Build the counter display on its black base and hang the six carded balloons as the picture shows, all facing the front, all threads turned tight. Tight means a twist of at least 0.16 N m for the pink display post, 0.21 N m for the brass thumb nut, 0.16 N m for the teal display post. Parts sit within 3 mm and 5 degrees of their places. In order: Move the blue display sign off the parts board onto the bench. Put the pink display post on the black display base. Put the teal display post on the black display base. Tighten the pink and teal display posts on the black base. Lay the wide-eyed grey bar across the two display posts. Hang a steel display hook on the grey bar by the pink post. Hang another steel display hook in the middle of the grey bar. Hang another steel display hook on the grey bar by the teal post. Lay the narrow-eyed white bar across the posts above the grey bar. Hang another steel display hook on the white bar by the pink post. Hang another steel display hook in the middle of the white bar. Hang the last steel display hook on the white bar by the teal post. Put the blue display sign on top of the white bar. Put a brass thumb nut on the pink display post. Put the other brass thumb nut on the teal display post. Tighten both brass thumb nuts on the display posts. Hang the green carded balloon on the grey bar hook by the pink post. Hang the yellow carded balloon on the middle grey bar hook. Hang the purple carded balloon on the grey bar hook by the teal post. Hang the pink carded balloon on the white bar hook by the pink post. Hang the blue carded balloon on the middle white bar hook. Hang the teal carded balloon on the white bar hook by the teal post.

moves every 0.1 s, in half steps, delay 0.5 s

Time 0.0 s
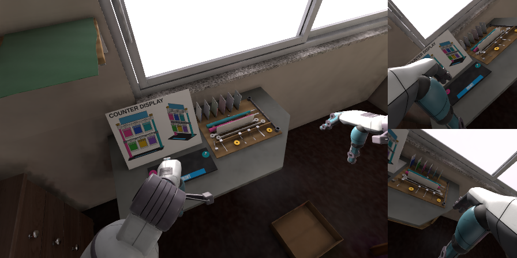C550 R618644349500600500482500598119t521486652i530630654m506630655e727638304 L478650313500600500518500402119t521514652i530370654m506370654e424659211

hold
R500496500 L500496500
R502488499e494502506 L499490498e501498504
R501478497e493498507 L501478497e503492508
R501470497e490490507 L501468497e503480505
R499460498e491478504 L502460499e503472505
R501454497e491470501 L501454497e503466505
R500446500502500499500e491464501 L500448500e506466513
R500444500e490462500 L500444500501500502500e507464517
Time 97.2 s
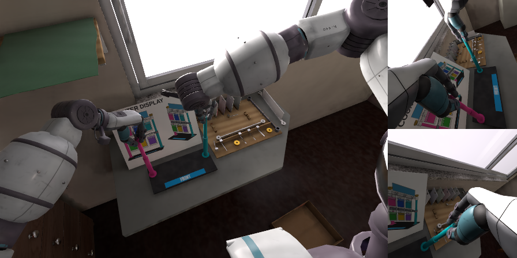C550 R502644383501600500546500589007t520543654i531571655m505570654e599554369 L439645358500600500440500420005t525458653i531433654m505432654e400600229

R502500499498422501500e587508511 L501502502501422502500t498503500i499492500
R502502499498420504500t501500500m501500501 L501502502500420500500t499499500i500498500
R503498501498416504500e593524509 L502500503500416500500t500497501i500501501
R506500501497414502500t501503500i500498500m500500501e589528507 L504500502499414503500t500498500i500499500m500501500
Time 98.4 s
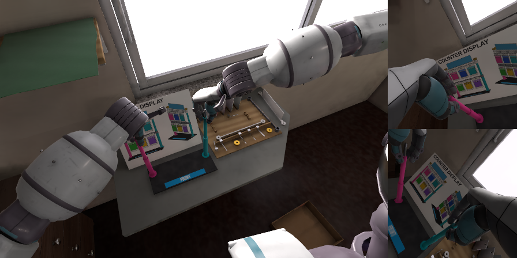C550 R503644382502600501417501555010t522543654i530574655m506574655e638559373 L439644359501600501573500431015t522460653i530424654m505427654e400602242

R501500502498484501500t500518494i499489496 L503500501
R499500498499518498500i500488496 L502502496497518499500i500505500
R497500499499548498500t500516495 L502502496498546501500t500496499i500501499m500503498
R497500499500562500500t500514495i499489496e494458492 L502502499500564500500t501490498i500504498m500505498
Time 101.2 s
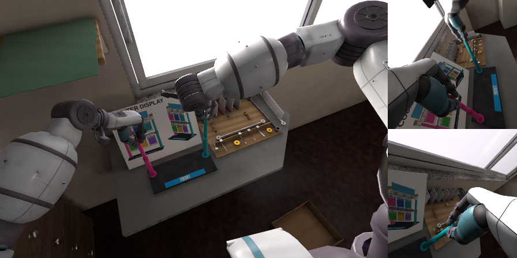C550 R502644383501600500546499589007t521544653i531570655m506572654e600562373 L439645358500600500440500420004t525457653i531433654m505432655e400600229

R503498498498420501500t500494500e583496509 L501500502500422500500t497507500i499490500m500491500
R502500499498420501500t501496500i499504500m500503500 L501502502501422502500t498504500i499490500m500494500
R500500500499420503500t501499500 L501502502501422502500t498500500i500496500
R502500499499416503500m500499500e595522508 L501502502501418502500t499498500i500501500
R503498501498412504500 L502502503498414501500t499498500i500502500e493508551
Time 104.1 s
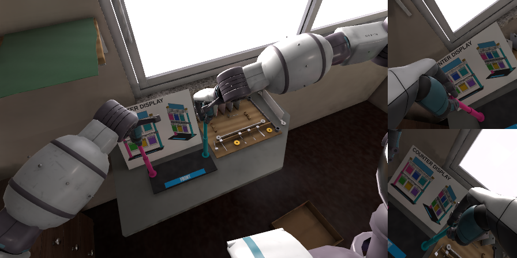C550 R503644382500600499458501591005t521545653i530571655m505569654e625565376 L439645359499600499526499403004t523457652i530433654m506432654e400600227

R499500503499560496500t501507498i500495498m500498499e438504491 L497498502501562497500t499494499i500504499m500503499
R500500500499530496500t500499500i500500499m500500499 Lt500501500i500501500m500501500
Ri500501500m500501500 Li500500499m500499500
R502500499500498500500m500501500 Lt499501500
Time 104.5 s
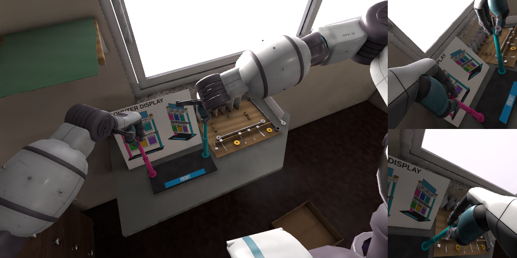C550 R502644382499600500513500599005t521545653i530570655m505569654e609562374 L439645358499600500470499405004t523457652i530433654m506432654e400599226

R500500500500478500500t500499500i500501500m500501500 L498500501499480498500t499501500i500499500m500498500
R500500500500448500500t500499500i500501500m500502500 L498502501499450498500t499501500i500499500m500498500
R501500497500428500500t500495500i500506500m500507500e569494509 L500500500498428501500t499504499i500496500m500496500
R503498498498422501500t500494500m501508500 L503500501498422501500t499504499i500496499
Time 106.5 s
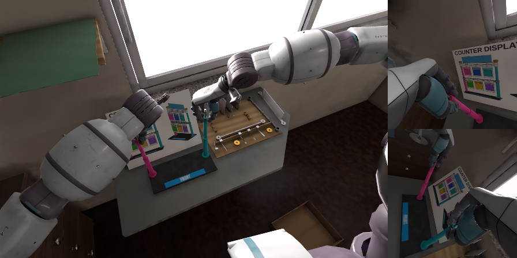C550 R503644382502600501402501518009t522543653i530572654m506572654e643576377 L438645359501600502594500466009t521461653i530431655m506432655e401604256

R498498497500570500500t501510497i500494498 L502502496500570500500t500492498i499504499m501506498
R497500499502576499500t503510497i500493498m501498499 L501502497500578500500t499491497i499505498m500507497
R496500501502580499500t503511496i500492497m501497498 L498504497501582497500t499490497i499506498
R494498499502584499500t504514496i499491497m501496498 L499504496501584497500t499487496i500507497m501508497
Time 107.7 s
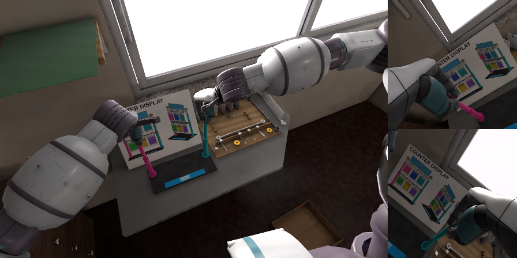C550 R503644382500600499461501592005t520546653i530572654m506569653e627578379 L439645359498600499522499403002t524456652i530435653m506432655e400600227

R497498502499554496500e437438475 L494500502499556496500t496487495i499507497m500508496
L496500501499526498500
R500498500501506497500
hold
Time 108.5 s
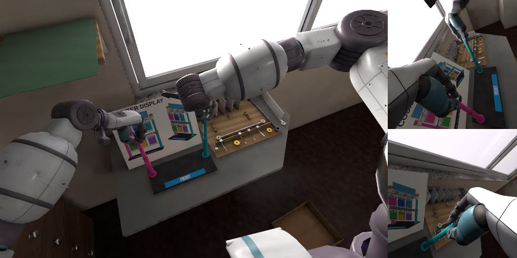C550 R502644383500600500545500589005t521546653i530572654m506569653e601567374 L439645358499600501439500420002t524456652i530435654m505432655e400600229

R500500500
Rt502506499i499495499m500499500 L497500502t497492498i500504499m501505498
R498500501t500501500i500499500m500499500 Lt499499500i500501500m500501500
Rt500499500i500501500m500501500 Lt500501500i500499500m500499500
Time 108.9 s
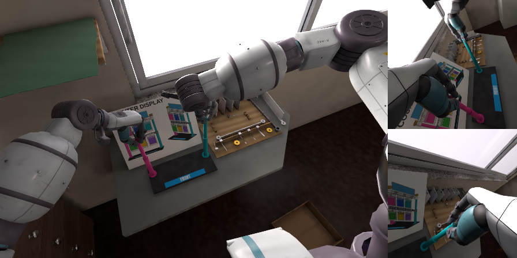C550 R502644383501600500546499589005t522545653i530573654m506569653e601567374 L439645358500600500439500420002t524456652i530435654m505432655e400600229

R498500501500498500500 L497500502500498500500
R498500501500486500500t500499500i500501500m500502500 L497502502500486500500t499501499i500499499m500499499
R500500500500458500500i500501500m500502500e536488503 L497502502498458501500i500499500m500499500
R502500499500434500500t500496500i500504500m500505500 L498502501498434501500t499504500i500495500m500496500
R502498499498424501500i500505500m500505500 L498500501500422500500t498507501i499489501m500491500
R502500499498422501500i500503500e583504509 L499502503500422500500t498507501i499487501m501491499
R500502500498422501500i499500500m500503500 L501502504500422500500t498504501m501495500
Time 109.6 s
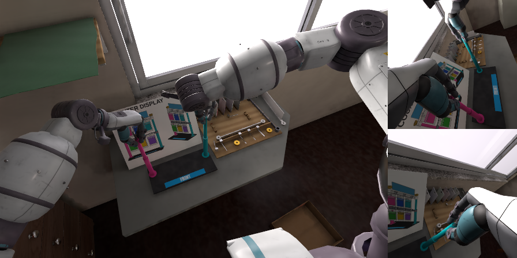C550 R502644383501600500544499590008t521544653i531574655m506570654e602567374 L439645358500600500441500419005t525458652i530434654m505431655e400600229

R502502499497420502500t500499500e591514506 L502502503501420502500t499500501i500498501
R504500499498416504500t500499500m500502501 L501500502501416502500t499498500i500502500m500501500e494506538
R506498501498414504500t500501500i500499500m500500501 L504500502499414503500i500501500m500502500
R504500499498416504500t500504500i500496500m500497501e578514498 L502498503498416501500t500495500i500503500m500505500
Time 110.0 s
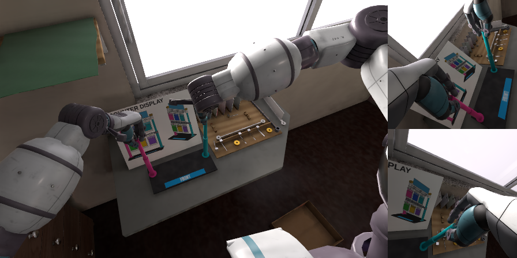C550 R502644382502600500508499600015t521541653i531578655m506574654e611566375 L439645358500600499475499403013t524461652i530428654m505426655e401599225

R504502502497420502500i500495500m500495500 L502502503497420502500t500495500i500505500m500505500e495508583
R502500503497424502500t500504500i500495500m500494500 L498502501497424502500i500506500m500506500
R502500503497428502500t500504500i500494500m500494500 L498500501497428502500t500495500i500506500m500506500
R502500503497430502500t500499500i500499500m500495500e524544508 L501500502497430502500t499500500i500506500m500506500
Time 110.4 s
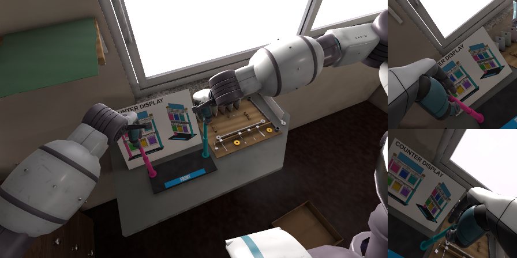C550 R503644382502600501446500584018t521539653i530578655m506577654e632569377 L438645359501600500539500408022t522464653i530422655m506422655e400600231

R502502503497432502500t500503499i500497499m500499499 L502500503495430503500i500506500m500506500
R501502502497442502500t500509497i500493497m500498498e502532506 L501500502495442503500t500500499i500507499m500501499
R501502502497468502500t501516495i499489496m500497498 L503502501496468501500t501492498i500503498m500503497
R500500500498500501500t501516495m500497498 L502500499496500501500t502486497i500505497m500505497
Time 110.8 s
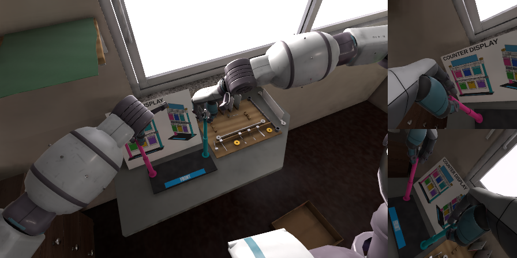C550 R503644382502600501409501542009t521543653i530573655m506572655e642573376 L439645359501600501582500442012t522460653i530427655m506428655e400602247

R499500498500534500500i499489496 L502500496498532501500t502482495i499507496m501508497
R497500499500556500500t500515495m500497499e494436487 L502502496498556501500t501488497i500505498m501507497
R497498499500566500500t500513496i500490497 L501502497500566500500m501508497
R496498501500568500500t501515495i500489496 L499502498499570498500t500488496i500506498m501509496
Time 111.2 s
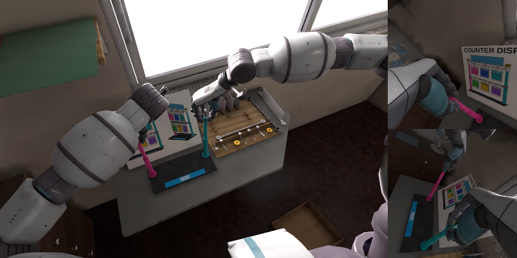C550 R503644382501600501400501500006t522544653i530572655m506569654e643579377 L438645360500600501598500482008t521460653i530434655m506430656e402605260

R496500501500570500500 L499502498501570497500t499486495
R496500501502572499500m501496498e455462494 L499502498502572499500
R496500501502576499500i499491497 L498502497503578498500
R496500501502584499500e425462493 L497502495502584496500
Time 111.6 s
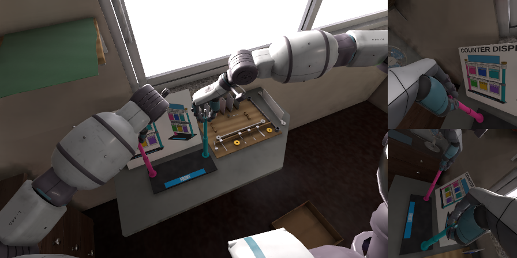C550 R503644382501600500403501525005t521545653i530571654m505569654e642569375 L439645360499600499591500458003t522455653i530435653m506430655e400603251

R496500501502588499500 L496502498502586496500
R496500501502584496500 L494502499502584496500
R497500502502580496500e407482491 L494502499501582497500
R497500502502578496500t504515495e406480486 L493502500501578497500
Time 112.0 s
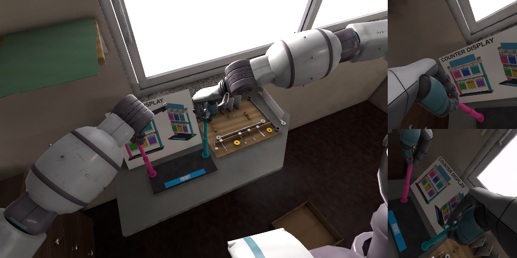C550 R503644382500600499423501564004t520545653i531570654m506569654e637564375 L439645360499600499565500424002t523456653i530436653m506431655e400602239

R497500502501578497500 L493500500502578496500
R497500502499580496500e416502489 L493500500502580496500
R498500501499574496500 L494500502501574497500t497485495
R498500501499546496500 L495500503501546497500
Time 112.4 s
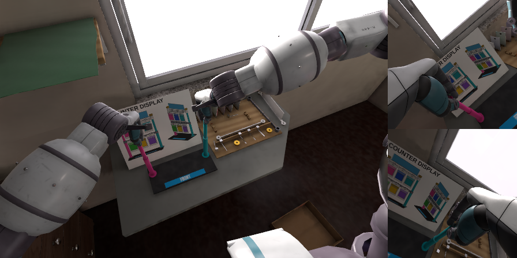C550 R503644382500600500478500598005t520545653i530570654m506570654e618558373 L439645359499600499504499400002t523456653i530436653m506431655e401599225

Re476494492 L495500503499518498500
hold
Rt504510497i499493497m500497499
Rt503508498i499495498m500498499 Lt497490497i499503499m500506498
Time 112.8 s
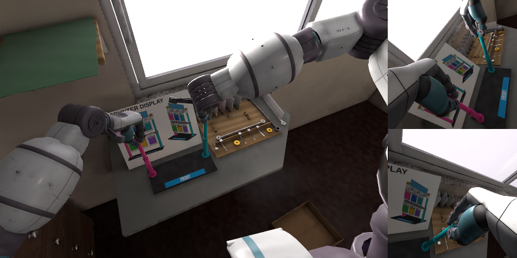C550 R502644383499600500533500594005t520545653i530570655m506570654e602558371 L439645358499600500451500413002t523456653i530436653m506431655e400600228

Rt501502500i500498500m500499500 Lt499497499i500501499m500502499
Rt499500500i500499500m500501500 Lt500501500i500499500m500499500
R502502499t499499500i500500499 L496500501500498500500
R502502499500492500500i500501499 L497500502500492500500t500501500i500499500m500499500
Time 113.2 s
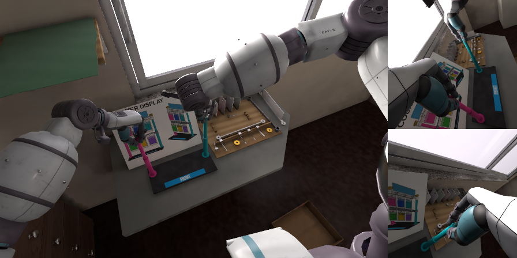C550 R502644383500600500545500589005t521545653i530571655m506570654e599557370 L439645358500600500439500420002t523456653i530436653m506431655e400600230

R500502500500464500500t500499500m500502500 L497502502500464500500t499501500i500499500m500499500
R500500500500436500500t500497499i500503500m500504500 L498502504500436500500t499503500i500496500m500497500
R503500498498424501500t500495500i499505500m500508500e577498511 L499502503500422500500t498507500i500489501m500491499
R503500498498422501500i499505500 L498502504500422500500t499505500i499487501
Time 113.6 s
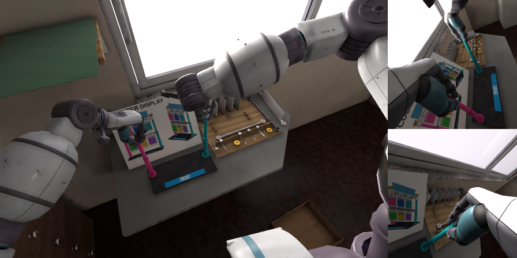C550 R502644383501600500545500589007t521544653i531572655m506571655e599557370 L439645358500600500439500420005t524457653i530435653m506429655e400600230

R500500500498422501500t501497500i499503500m500503500e587508511 L499502503500422500500t498503500i499489501m500496499
R500500500498420501500t501499500 L499500503501420502500t499500500i499497501
R503500501499416503500i500499500e593524509 L501500502499416503500t499499500m500502500
R506500501498412504500i500501500 L503502501498414501500i500499500m500501500e495510557
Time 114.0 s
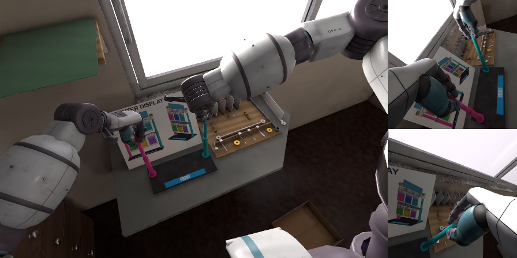C550 R502644383502600500517499599012t520542653i531574654m506573654e609556372 L439645358500600500466500406010t523460653i531432653m506427655e401599225

R506498501498416504500t500503500i500497500m500497500e579514500 L502500503498416501500t500495500i500502500m500503500
R504498502498422504500i500496500m500496500e564510498 L501498504499422503500i500505500m500505500e497506582
R503502501497426502500t500503500m500495500 L501502502498428504500t500496500i500505500
R502498503497430502500t500503500i500496500m500495500 L498496501498430504500t500496500i500506500m500505500
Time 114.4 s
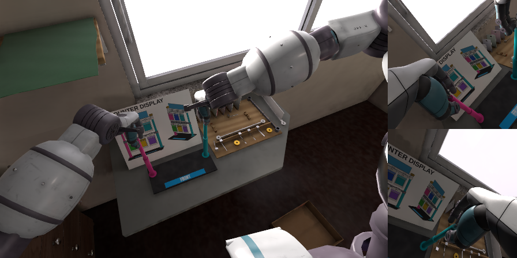C550 R502644382503600500463501593019t521539653i530578654m506578654e625559374 L438645359501600500521500402022t522463653i529420655m506421654e400600227

R502500503497432502500i500496500m500495500 L501500502497432502500t500501500i500506500m500505500
R502500503498434504500t500503500i500495500m500495500 L501500502496434501500t500501500i500506500m500505500
R502502503497436502500t500503500i500501500m500501500e515586519 L501502502496436501500i500506500m500505500
R502502503498454501500t500503499i500497499m500500499e507586517 L501502502496454501500t500498500m500501500
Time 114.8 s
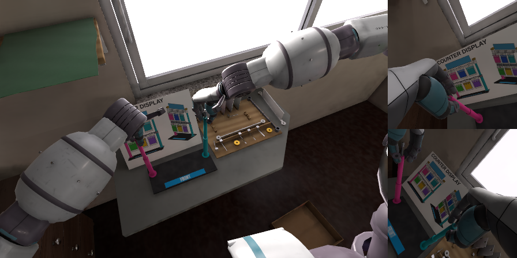C550 R503644382502600501422501563015t521540653i530576654m506576654e636561374 L439645359502600500566499425016t522460653i529423655m506424654e400602237

R501502502498480501500t500508497i500493497m500498498e507558510 Lt501492498i500504498m500502498
R500500500498514501500t501514495i500488496m500495498 L502500499497516502500t501486496i500507496m501504497
R499498498500544500500 L502500496498546501500t501484495i500508496m501507497
R499498498502562499500t500509498i499492498m500498500e494432487 L501502494498562501500t501489496i500505498m501506497
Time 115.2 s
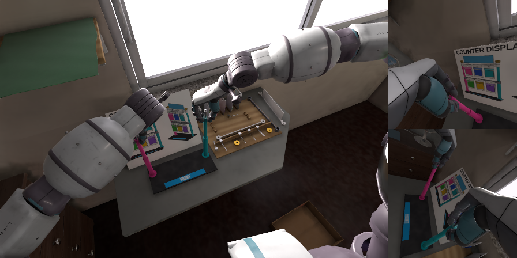C550 R503644382501600501402501519008t521543653i530573655m506570655e642569375 L439645360501600502593500464010t521460653i529430655m506429655e401603253

R497498499502566499500e484430487 L499500496500566500500t500490497m500507497
R496500501500568500500t502510497i499492497m501497499 L499502498502568499500t499489496i500505498
R496500501501572502500t502512496i499490496e461456492 L499502498501572497500t499487496i499506498m501507497
R497500499503574501500t503514495m501496498 L498502497501574497500
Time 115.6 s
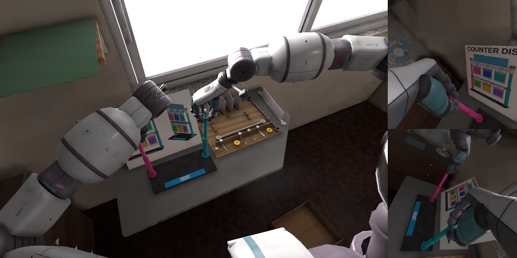C550 R504644382501600500400501507005t522545652i530572654m505568653e643577377 L439645360500600500597500475004t522456653i530435653m506430655e401604256

R497500499502580499500e436464495 L497502495501580497500t498486496
R496500501501584497500 L495502496502584496500
R497500502502586496500t503513496e411468493 L495502496502586496500
R497500502502582496500 L493502497502582496500
